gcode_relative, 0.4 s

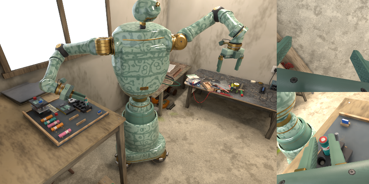R 216 -400 88, 12 89 -44, 99 -15 -2, 21. L 342 456 252, 0 0 -100, 0 100 0, 110. Base. Camera 1129 -240 629, -85 17 -50, 20 98 0

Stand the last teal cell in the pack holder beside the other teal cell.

T1 G91 G1 X26.9 Y-44.7 Z13.9 A-9.8 B18.9 C-21.4 S26.8
